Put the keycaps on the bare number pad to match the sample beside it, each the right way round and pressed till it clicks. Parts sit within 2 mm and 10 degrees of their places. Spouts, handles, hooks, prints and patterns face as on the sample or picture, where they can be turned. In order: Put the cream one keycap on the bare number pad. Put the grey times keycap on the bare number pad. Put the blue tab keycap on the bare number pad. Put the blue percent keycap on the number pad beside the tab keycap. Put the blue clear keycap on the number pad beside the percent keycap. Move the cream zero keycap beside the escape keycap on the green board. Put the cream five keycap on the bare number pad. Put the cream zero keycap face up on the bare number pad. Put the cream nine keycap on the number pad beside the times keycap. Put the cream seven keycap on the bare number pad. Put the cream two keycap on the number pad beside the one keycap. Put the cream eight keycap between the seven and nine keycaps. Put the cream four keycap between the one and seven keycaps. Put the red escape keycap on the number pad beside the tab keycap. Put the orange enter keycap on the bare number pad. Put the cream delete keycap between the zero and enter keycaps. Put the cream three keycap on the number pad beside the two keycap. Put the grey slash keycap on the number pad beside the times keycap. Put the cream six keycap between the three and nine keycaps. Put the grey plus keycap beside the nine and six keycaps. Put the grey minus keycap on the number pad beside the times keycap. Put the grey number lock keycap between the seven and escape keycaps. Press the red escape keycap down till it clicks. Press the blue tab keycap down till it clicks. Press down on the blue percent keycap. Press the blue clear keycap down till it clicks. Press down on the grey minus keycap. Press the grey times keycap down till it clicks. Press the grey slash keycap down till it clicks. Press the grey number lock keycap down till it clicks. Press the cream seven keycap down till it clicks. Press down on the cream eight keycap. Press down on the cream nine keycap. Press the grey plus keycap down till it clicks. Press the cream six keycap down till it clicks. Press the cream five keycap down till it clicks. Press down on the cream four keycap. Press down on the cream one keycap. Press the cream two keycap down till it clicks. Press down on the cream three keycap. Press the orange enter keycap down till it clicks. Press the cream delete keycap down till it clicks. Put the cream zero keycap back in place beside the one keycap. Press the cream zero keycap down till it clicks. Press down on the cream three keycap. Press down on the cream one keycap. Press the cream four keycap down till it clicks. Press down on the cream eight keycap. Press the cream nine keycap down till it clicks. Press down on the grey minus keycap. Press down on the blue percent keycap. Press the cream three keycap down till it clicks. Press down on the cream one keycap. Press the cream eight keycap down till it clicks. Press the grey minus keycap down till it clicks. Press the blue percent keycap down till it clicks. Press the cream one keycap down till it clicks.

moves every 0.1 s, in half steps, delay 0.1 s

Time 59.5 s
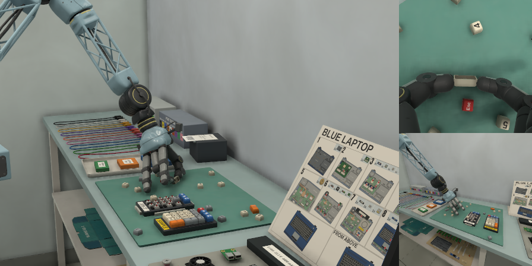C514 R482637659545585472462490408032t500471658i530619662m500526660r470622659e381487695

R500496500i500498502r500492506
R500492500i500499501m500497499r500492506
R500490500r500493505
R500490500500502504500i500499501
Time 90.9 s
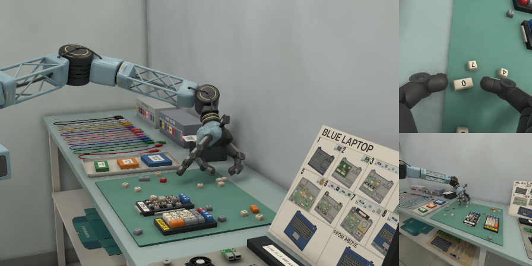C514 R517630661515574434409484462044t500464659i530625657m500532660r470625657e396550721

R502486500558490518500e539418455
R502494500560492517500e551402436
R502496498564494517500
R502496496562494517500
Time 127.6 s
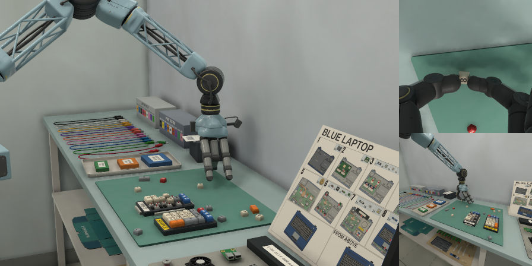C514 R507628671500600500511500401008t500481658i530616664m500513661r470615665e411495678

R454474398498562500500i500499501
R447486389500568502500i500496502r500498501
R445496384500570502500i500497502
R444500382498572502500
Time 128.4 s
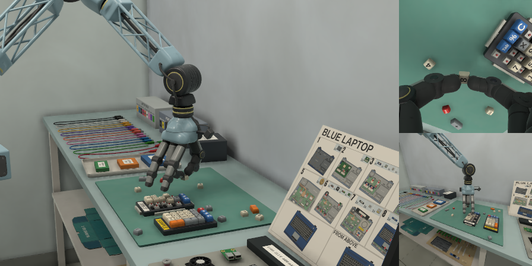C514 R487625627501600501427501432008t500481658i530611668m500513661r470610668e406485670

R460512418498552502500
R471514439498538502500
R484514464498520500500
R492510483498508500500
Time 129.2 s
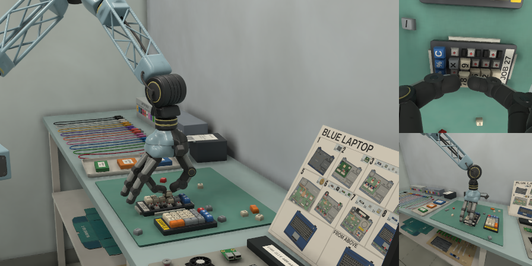C514 R479628610500600500407500463008t500481658i530610668m500513661r470610668e409486668

hold
R500506500
R498512500
R498516500
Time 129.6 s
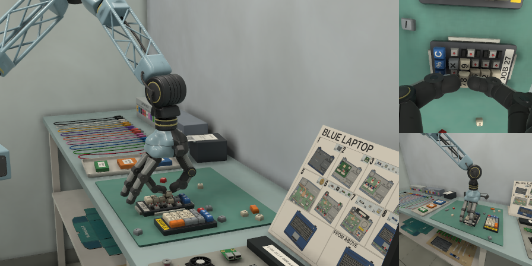C514 R478629609500600500407500463008t500481658i530610668m500513661r470610668e410487668

R500514500
hold
hold
hold
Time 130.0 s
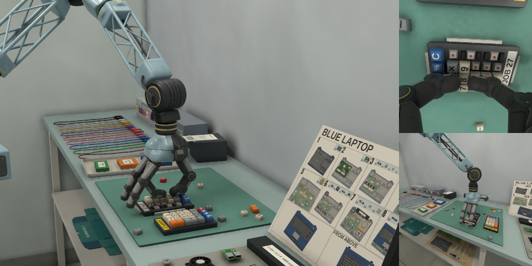C514 R478631610500600500407500463008t500481659i530610668m500512660r470610668e411488668

Rt500502499m500497499
Rt500501500m500499500
Rt500499500m500501500
hold
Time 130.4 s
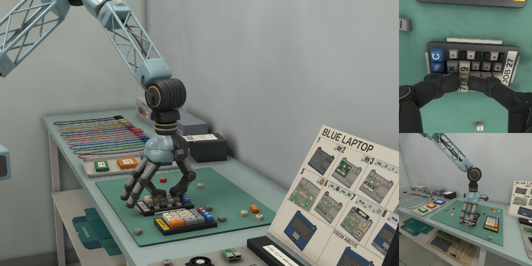C514 R478631610500600500407500463008t500481659i530610668m500512660r470610668e411488668

Rt500498500m500502500
hold
Rt500496500m500504501
Rt500494499i500505497m500510500r500505497
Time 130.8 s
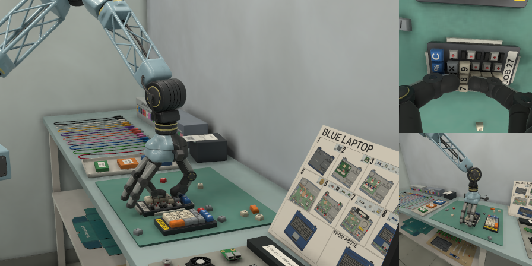C514 R478631610500600500407500463012t500479659i530610668m500514660r470610668e411488668

Rt500497499i500509493m500511500r500509494
Rt500499499i500510492m500510500r500510492
Rt500501500i500508493r500508493
Rt500501500i500506495r500506495
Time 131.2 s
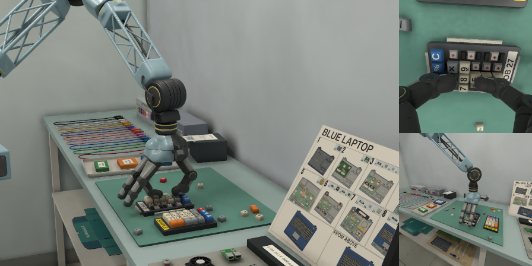C514 R478631610500600500407500463026t500476658i530621660m500525660r470620660e411488668

Ri500504497
Rm500500501
R500498500m500499501
R500494500m500498501
R500490502500498500500m500497500
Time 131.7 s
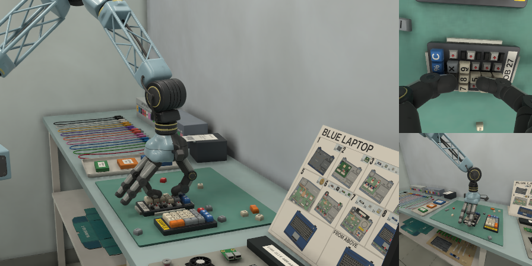C514 R478631610500600500407500463025t500476658i530625657m500525661r470624657e411488668

R503482506500488500500m500497500
R507476511500476500500
R512474519500456500500
R517478528500438500500
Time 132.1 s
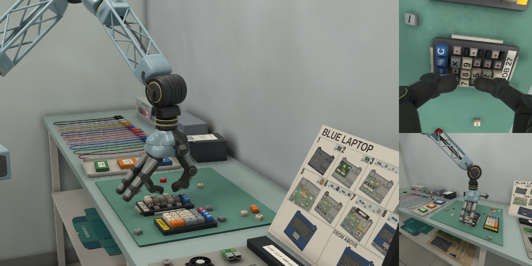C514 R479627611500600500412500452022t500476658i530625657m500522660r470624657e408484666

R524484537500418500500
R527492545500404502500
R530498549502394502500e501486474
R530500551502390500500
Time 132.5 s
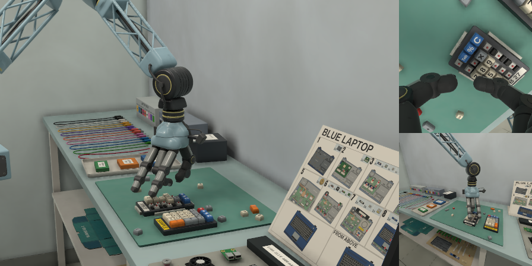C514 R484624619499600499457499410022t500476658i530625657m500522660r470624657e407481661

R532500551502388500500
R532498551502386500500
R532500551502386500500
R532502551502388500500
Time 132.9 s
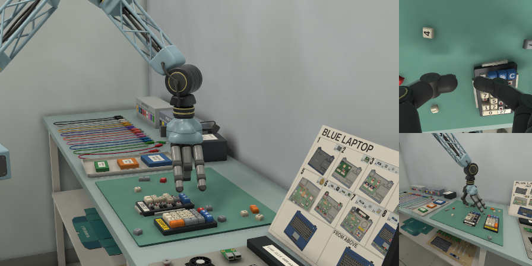C514 R492624631500600499547500412022t500476658i530625657m500522660r470624657e409479655

R530508551502390500500
R530516549502394500500
R527522545502404500500
R524526537502416500500
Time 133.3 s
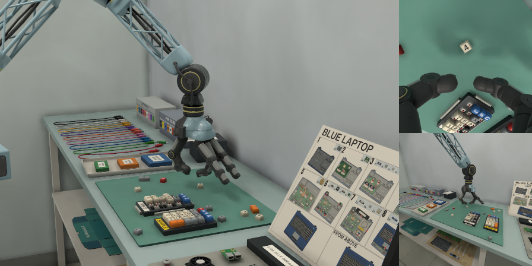C514 R498626641500600499592500462022t500476658i530625657m500522660r470624657e413480649

R517526528502434500500e523518489
R512524521502454500500
R506520513502474500500
R502514504500488500500
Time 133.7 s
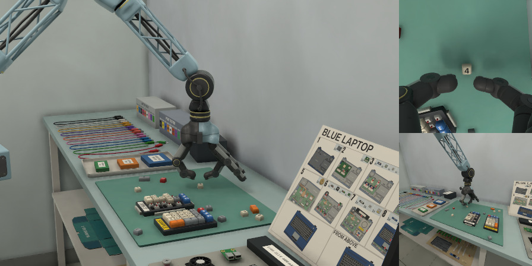C514 R501632647500600500600501506022t500476658i530625657m500522660r470624657e417484648

R502506500
hold
hold
hold
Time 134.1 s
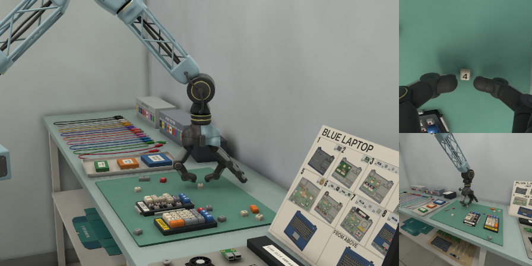C514 R501633647500600500600500508022t500476658i530625657m500522660r470624657e418484648

R500508500t500503500m500496500
R500518500t500504500m500494500
R500516500t500504500
R498506500t500504500m500494500
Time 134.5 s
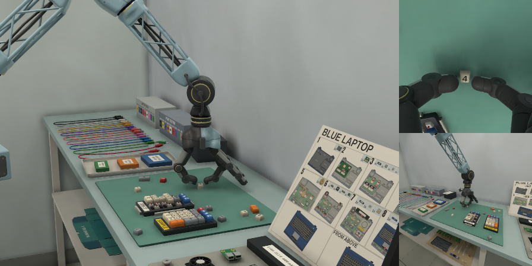C514 R502636647500600500600500508014t500479658i530625657m500517661r470624657e419486648

Rt500504500m500494500
Rt500504500m500494500
R500502500t500504499m500494499
R500500498t500500498m500498498
R500494498500502500500t500501498i500497503m500496497r500496504
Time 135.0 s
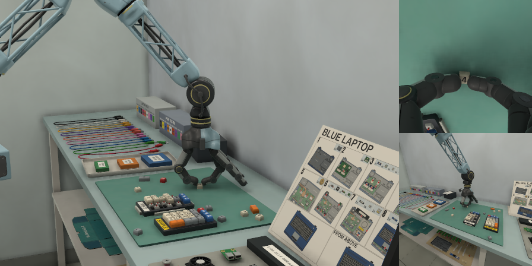C514 R501635647500600500600500508007t500482659i530625657m500513661r470624657e419485648

R495484494500506500500i500495504r500494505
R479468476500524498500t500503499i500494505m500496498r500494505
R463458454500548496500r500495504
R444458430500572496500i500499500r500495504
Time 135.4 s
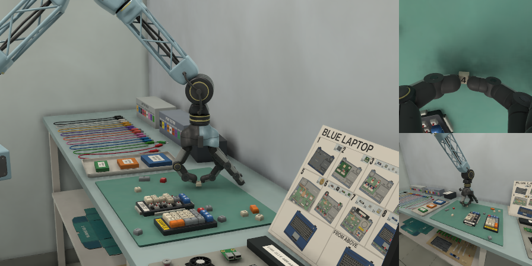C514 R499631643501600500600499496008t500481658i530616664m500512660r470619662e414480647

R432466415500590496500
R425480406498598498500
R423494408496598498500
R430508415496590498500
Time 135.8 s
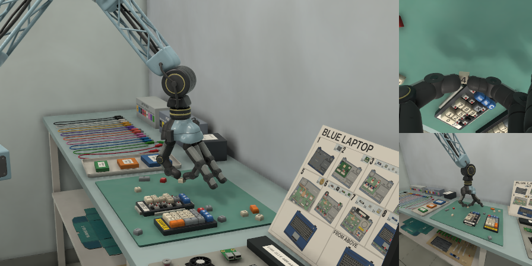C514 R482625623503600498571497430008t500481658i530611668m500512660r470614666e404472647

R441512426496578498500
R462512450496552500500
R481510476498524502500
R495506493498508502500
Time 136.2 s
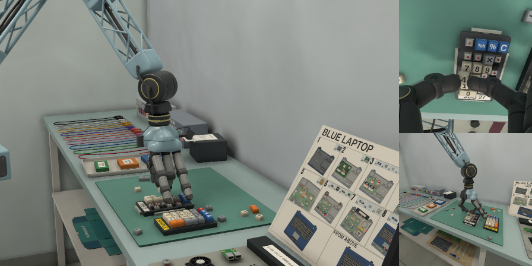C514 R474627612502600496538495407008t500481659i530611668m500512660r470614666e403472648

hold
hold
R500508500
R500514500
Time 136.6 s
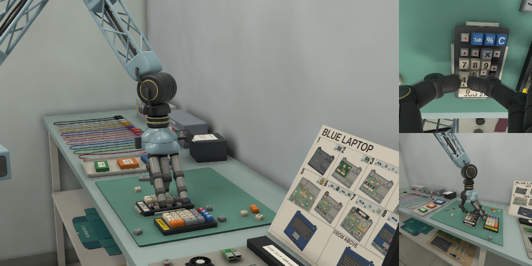C514 R473628612502600495536495407008t500481659i530611668m500512660r470614666e403473648

R500516500
R500512500
R500508500
hold
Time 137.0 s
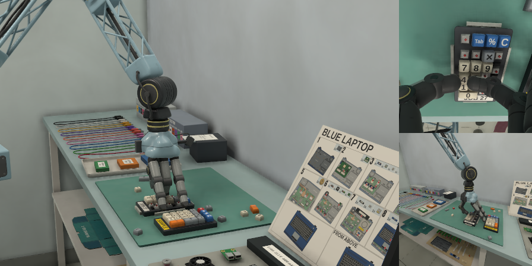C514 R474631612501600495537495407008t500481659i530611668m500512660r470614666e405474648

hold
hold
Rt500501499i500503498m500498499
Rt500501500i500501500m500499500
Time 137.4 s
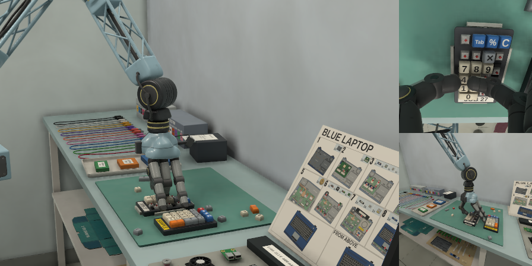C514 R474631612501600495537495407007t500481658i530612668m500512660r470614666e405474648

Rt500499500m500501500
hold
Rt500497500i500503498m500504500r500502498
Rt500495500i500508494m500507500r500506495
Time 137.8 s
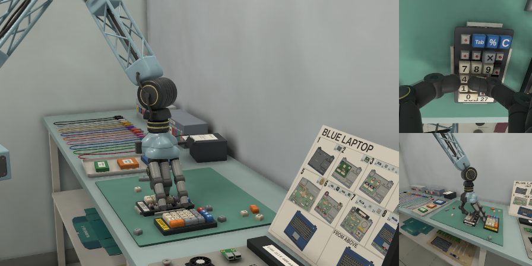C514 R474631612501600495537495407010t500480659i530612667m500514660r470614665e405474648

Ri500509492m500508500r500508493
Ri500507494r500507494
Rr500505496
hold
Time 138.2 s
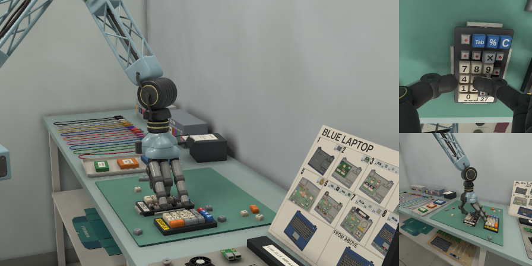C514 R474631612501600495537495407021t500476658i530618663m500521660r470623658e405474648

Ri500505496r500502499
R500498500i500505496
R500494500i500505496
R500488502t500501500i500503497
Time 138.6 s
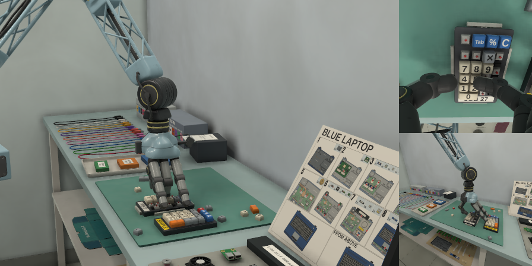C514 R474630612501600495537495407022t500476658i530623658m500521660r470623658e405474648

R499480512500494500500r500502498
R500472532502482500500r500502498
R499472561502470500500
R498480585502458502500e468486520
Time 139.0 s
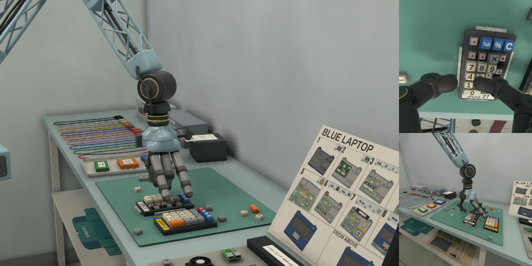C514 R473625621502600496551496414021t500477658i530625657m500521660r470623659e400470649

R498490603502448502500
R498498611502444502500r500503497
R498506611502444504500
R499518613504444504500
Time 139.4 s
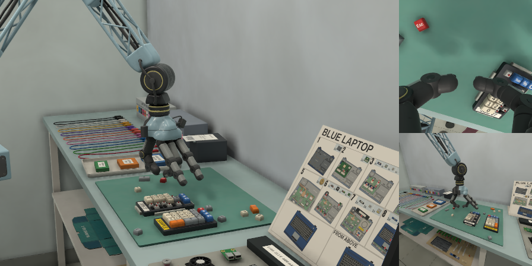C514 R473625644501600498581498441021t500477658i530625657m500521660r470623659e396470654

R498528603504448504500
R500532587502456502500
R499532563502470502500
R500524534502484502500
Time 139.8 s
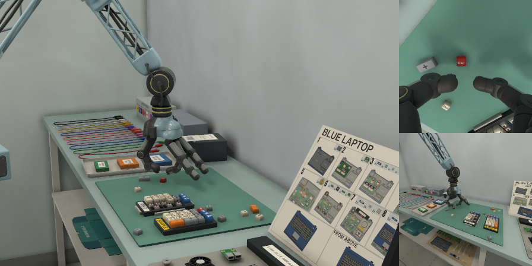C514 R473631660500600499594500465021t500477658i530625657m500521660r470622659e398473659

R499514512502494500500
R500506502
hold
hold
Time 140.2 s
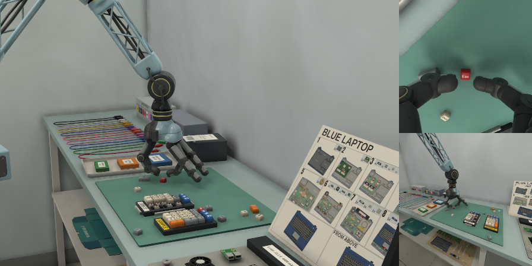C514 R473633661500600500594500467021t500477658i530625657m500521660r470622659e400474659

hold
R500508500t500504500m500496500r500502498
R500518500t500505500m500495500
R500516500m500495500
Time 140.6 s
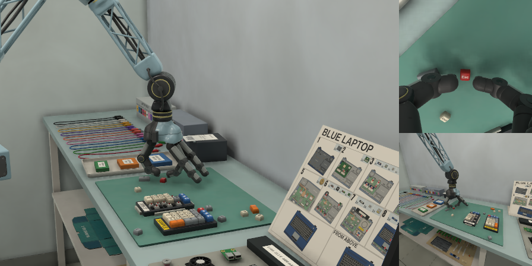C514 R473635661500600500594500467016t500479658i530625657m500519660r470622660e401475659

R500508500t500504500m500495500r500503497
Rt500503500m500495500
Rt500504500m500495500
Rt500501499m500498499
